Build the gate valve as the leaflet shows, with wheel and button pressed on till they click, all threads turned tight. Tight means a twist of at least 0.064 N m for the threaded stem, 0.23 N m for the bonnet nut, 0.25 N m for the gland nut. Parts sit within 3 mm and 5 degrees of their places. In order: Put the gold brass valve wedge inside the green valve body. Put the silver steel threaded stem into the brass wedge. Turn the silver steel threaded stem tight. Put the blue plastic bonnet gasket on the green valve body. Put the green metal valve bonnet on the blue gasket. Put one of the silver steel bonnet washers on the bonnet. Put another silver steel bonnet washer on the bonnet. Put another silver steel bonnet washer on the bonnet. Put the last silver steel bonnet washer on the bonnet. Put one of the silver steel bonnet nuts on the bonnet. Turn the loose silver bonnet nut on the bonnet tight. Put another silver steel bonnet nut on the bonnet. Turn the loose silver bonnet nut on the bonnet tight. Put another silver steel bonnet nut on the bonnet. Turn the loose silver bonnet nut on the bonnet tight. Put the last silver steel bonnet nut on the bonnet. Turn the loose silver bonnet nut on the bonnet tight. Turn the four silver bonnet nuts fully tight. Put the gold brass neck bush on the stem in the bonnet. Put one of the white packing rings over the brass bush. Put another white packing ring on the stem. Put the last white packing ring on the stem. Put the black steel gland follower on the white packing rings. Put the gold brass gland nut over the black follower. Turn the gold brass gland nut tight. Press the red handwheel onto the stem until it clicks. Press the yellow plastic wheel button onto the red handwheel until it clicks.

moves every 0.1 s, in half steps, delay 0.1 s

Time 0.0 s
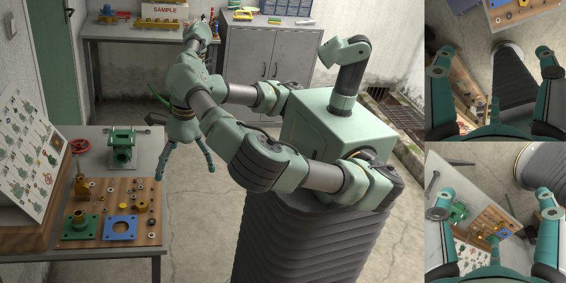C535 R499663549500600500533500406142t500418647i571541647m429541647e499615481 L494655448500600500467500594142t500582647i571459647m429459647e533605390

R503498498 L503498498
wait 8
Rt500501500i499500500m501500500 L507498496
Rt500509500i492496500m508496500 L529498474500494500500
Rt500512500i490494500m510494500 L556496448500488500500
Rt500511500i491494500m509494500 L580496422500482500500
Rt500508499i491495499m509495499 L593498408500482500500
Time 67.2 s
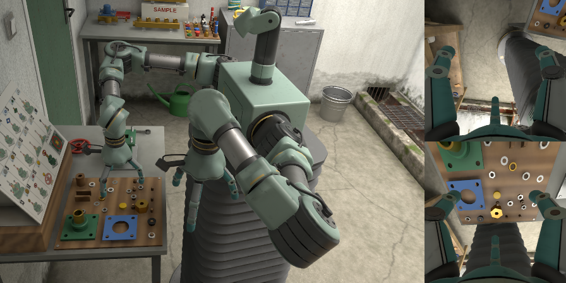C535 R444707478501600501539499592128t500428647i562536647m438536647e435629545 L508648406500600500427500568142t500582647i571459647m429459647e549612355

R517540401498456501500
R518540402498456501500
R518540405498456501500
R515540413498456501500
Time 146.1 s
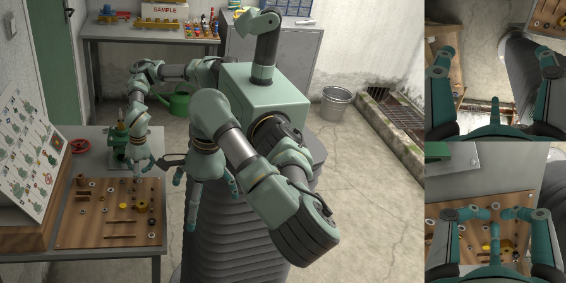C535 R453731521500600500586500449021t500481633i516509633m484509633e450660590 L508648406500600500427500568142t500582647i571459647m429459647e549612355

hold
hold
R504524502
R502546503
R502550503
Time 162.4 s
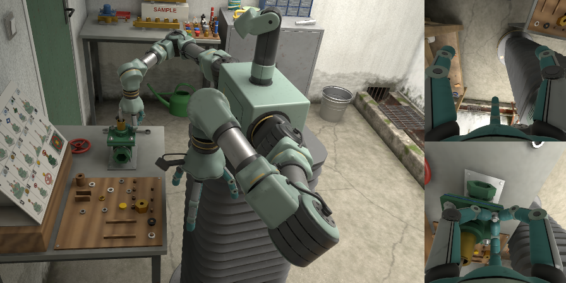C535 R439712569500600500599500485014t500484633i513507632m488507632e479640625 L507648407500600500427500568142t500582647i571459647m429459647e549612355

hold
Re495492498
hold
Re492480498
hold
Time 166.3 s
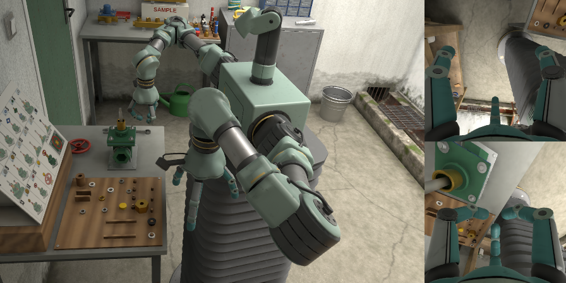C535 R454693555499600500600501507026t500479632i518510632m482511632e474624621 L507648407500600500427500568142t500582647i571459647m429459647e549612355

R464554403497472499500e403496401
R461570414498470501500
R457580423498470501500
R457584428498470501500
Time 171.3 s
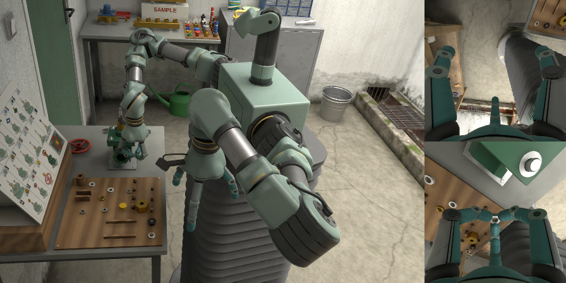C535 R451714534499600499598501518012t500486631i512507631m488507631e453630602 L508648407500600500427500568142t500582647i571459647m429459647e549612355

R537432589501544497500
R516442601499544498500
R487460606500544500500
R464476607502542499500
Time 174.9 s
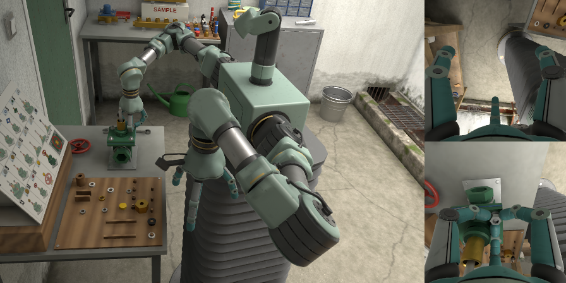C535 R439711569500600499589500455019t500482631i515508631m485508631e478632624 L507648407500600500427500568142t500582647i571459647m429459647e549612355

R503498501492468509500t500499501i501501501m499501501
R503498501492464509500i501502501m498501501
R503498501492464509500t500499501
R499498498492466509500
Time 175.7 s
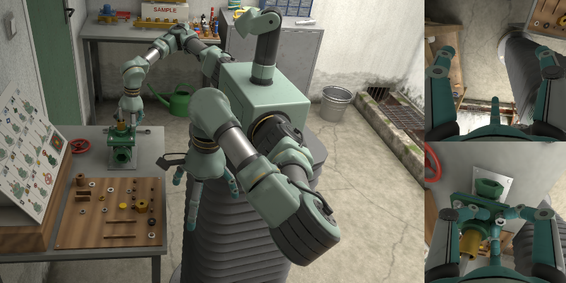C535 R436711567493599491599506485027t500481632i522514634m483509632e481633626 L508648407500600500427500568142t500582647i571459647m429459647e549612355

R546500483i494494498
R554500511i490496498
R534500543t500501500i496499498m501500500
R507498558t500501500i498500500m500501500
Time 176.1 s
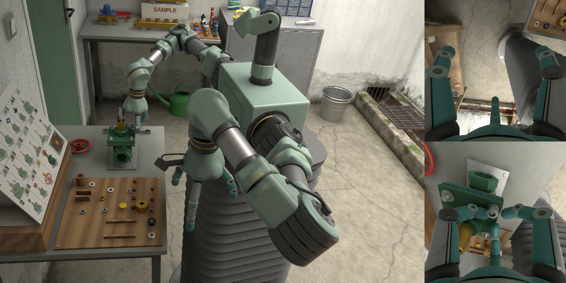C535 R441711567492599490599507486025t500476635i517509632m483509632e485635629 L507648406500600500427500568142t500582647i571459647m429459647e549612355

R478500551
R456498525t500506497
R449496483t500502499
R460498454t500500499e435480466
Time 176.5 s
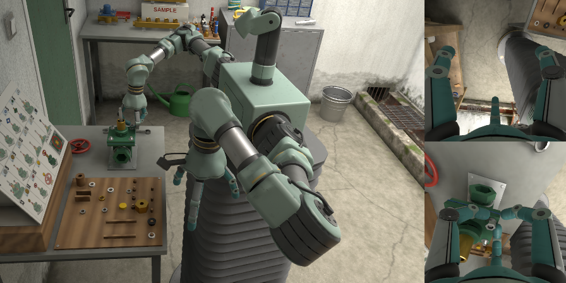C535 R438711573493599490599505485026t500481632i516509632m483518633e488635630 L508647407500600500427500568142t500582647i571459647m429459647e549612355

R488498442t500499500m501489499e449484471
R525498451500500500500m502489498e479492487
R556498482i497502500m501496499e519506510
R565500509
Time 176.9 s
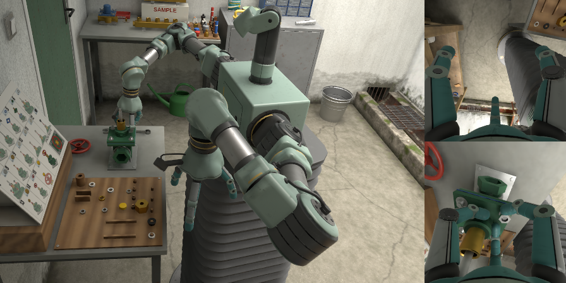C535 R437711566492599490599506486026t500481632i526501632m483508632e481633627 L506648407500600500427500568142t500582647i571459647m429459647e549612355

R546498536i489510500m500501500
R511498551i495505500m500502500
R477500545t500507497i499501500
R453500522t500507497i501499500
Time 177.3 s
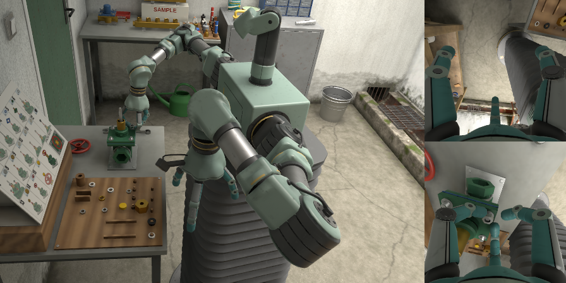C535 R441711572493599490599506486023t500479633i516511632m484509632e489635630 L508648406500600500427500568142t500582647i571459647m429459647e549612355

R449498483
R458498455t500500501
R491498443t500499501m501489499
R528498452m502491498
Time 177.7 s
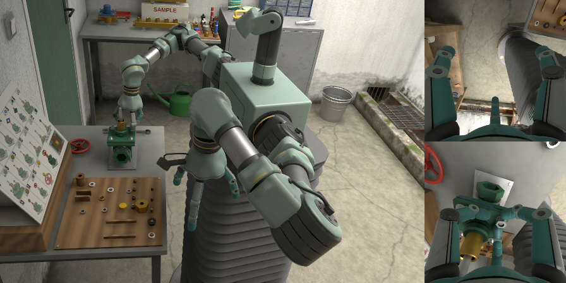C535 R434711567493599491599506486024t500481633i519508632m483512633e480633626 L507648407500600500427500568142t500582647i571459647m429459647e549612355

R558498481t500499500
R566498511i493506501
R548498537i489511501m500501500
R511496551i493507501
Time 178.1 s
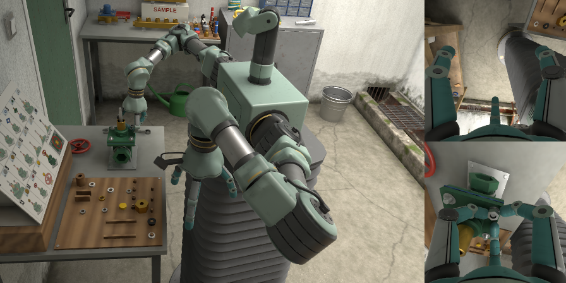C535 R441711568492599490599507486027t500474635i518509633m483508632e486635629 L507648407500600500427500568142t500582647i571459647m429459647e550612355

R477500545t500507496i499501500
R453500522t500508496
R449498483t500503499e445482471 Le496502500
R458498455t500500501m501496499
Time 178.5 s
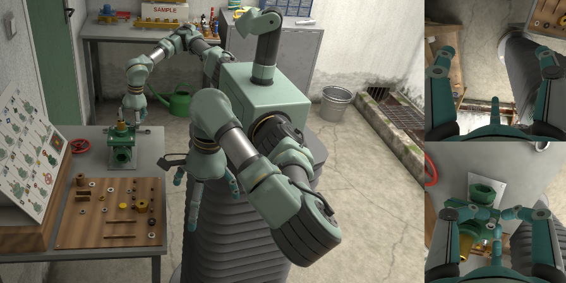C535 R438711573494599490599505486025t500482632i516510633m483517633e488635630 L508648407500600500427500568142t500582647i571459647m429459647e549612355

R489496444m501489499
R529500454m502491498
R558498481t500499500m500496500
R568500510i494504501
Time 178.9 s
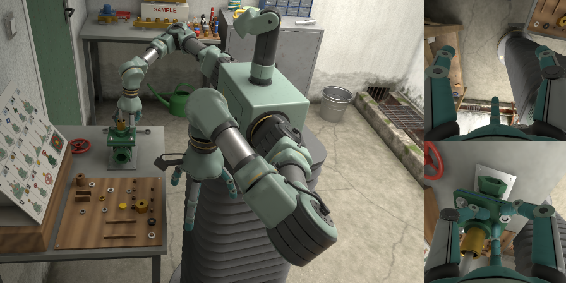C535 R437711566492599490599506486026t500481633i526500632m484508632e481633627 L506648407500600500427500569142t500582647i571459647m429459647e549612355

R548498537i491508501m499501500
R514498549i493507500
R490500526t500507497i498503500
R477500492t500508496i500501500
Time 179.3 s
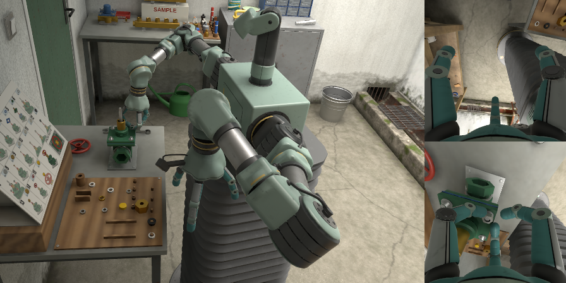C535 R442711571493599490599506486025t500477634i516510633m483509632e488635630 L508648406500600500427500568142t500582647i571459647m429459647e549612355

R478498478t500504498
R488498484t500501500
Rt500499501
Rt500498501
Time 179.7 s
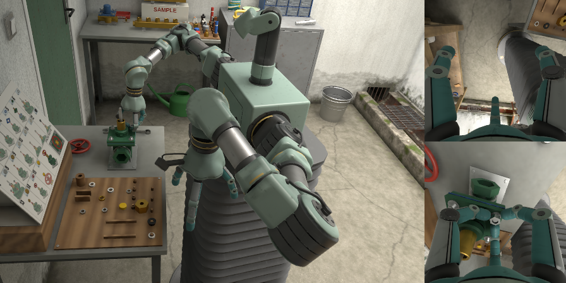C535 R438711569493599490599506485022t500482632i517510632m483509632e484634628 L507648407500600500427500568142t500582647i571459647m429459647e549612355

hold
hold
R480498493
R466498485
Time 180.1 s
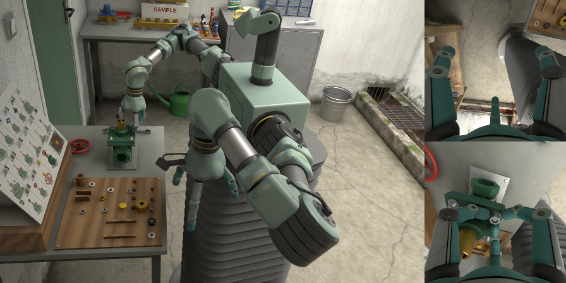C535 R439711569493599490599506485023t500480633i517510632m483509632e484634628 L508648407500600500427500568142t500582647i571459647m429459647e549612355

R486498471
R520498466
R548502484i493495499
R556502510i489497498
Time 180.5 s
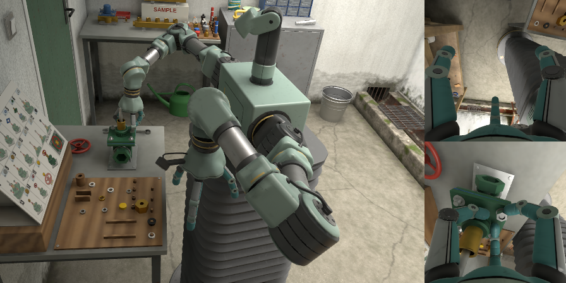C535 R438711565493599491599506485028t500480633i526509634m483509632e480633626 L507648407500600500427500568142t500582647i571459647m429459647e549612355

R534500540i490498498
R506498556i496500499
R477500552t500506497i500502500
R455500526t500507497i502502501
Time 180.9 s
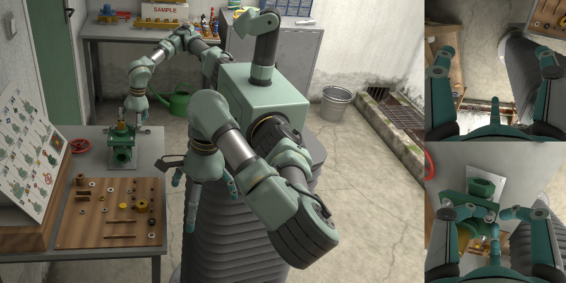C535 R441711571493599491599506486023t500478634i514508632m483509632e488635630 L507648406500600500427500568142t500582647i571459647m429459647e549612355

R450498485t500502499e445480471 Le497502499
R460498454m502495499
R488498442m503491499
R526500453t500499500m504492498
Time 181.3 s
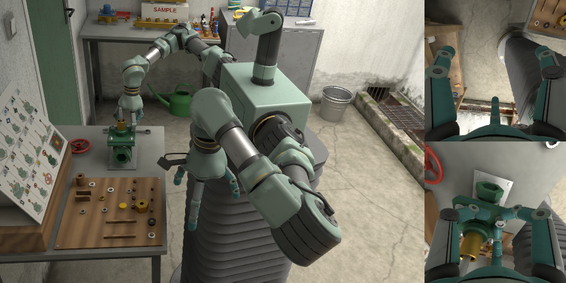C535 R434711567493599491599506486024t500481632i520508633m483512633e480632626 L508648407500600500427500568142t500582647i571459647m429459647e549612355

R556498482m500496500
R568498510i494505500
R550498536i491510500m499500500
R514498549i493508500m499501500
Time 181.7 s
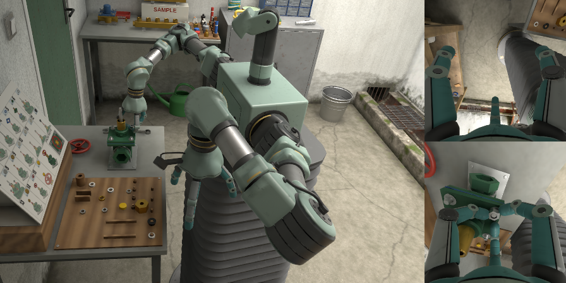C535 R441711568492599490599507486026t500475635i518508632m484508632e486634629 L507648407500600500427500568142t500582647i571459647m429459647e549612355

R477500545t500506497i498503500
R453500522t500507497i500501500
R447498484t500503499
R458498455t500501500m501496499
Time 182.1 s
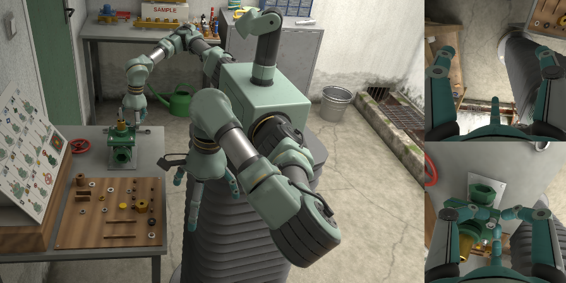C535 R438711573494599490599505486026t500481632i516510632m482517634e488635630 L508648407500600500427500568142t500582647i571459647m429459647e549612355

R489498444t500499500m503491498
R529500454t500499501m503491498
R558498481m500496500
R568498510i493506500m498497500
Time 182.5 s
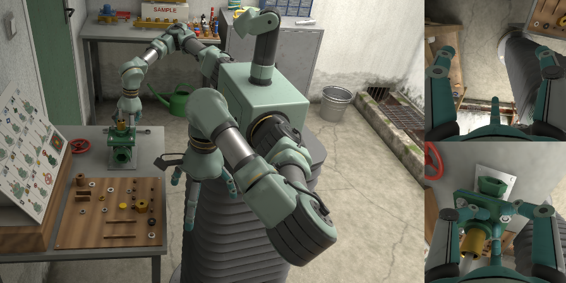C535 R436711566492599490599506486025t500481632i525502632m485510632e480633626 L506648407500600500427500569142t500582647i571459647m429459647e549612355

R550498536i489512501m499501501
R512496550i492509501
R477500545t500506496i498501500
R453500522t500507496i501499500
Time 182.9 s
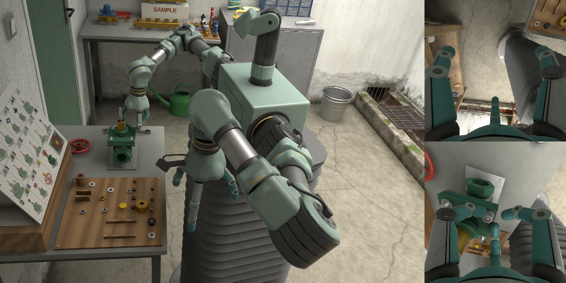C535 R441711572493599490599506486023t500479634i515512633m483509633e489636630 L508648406500600500427500568142t500582647i571459647m429459647e549612355

R447498484e447482470
R459498456t500501500e436480465
R492498445t500499501m501489498e452480472
R528500452m502490497e477492488
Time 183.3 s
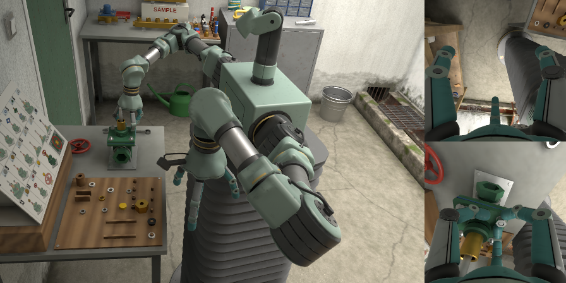C535 R434712567493599491599506486024t500482632i519508632m483512633e480633626 L507648407500600500427500568142t500582647i571459647m429459647e549612355

R558498481m500496499
R566498511
R550498536i489512500m500501500
R512498550i492508501m500502501
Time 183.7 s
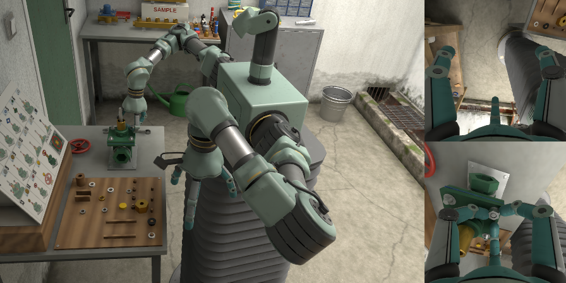C535 R441711568492599490599507486026t500475635i518509632m483508632e486634629 L507648407500600500427500568142t500582647i571459647m429459647e549612355

R477500545t500506497i498502500
R453500522t500507496i501499500
R449498483t500503499
R461498455t500501500m501496499
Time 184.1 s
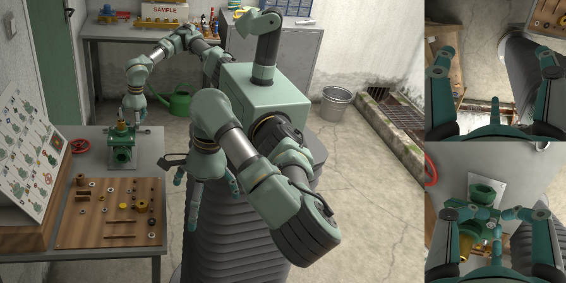C535 R438711573494599490599505486026t500481632i516510632m483518634e488635630 L508648407500600500427500568142t500582647i571459647m429459647e549612355

R492498445t500499501m500489498
R526500453m502490497
R558498481m500496499
R564498508
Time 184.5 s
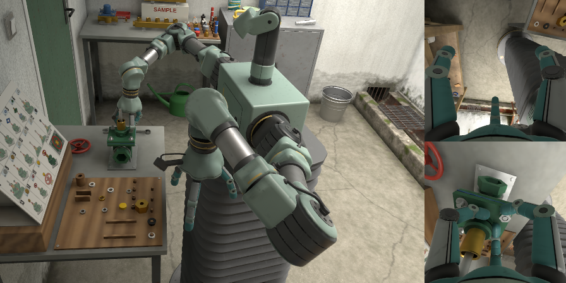C535 R437711566492599490599507486026t500481633i526499632m484508632e481633627 L506648407500600500427500569142t500582647i571459647m429459647e549612355

R538498518i489511501m499501501
R494496517i492508501
R481500515i498502500
R485500511t500504497i501500500m500501500
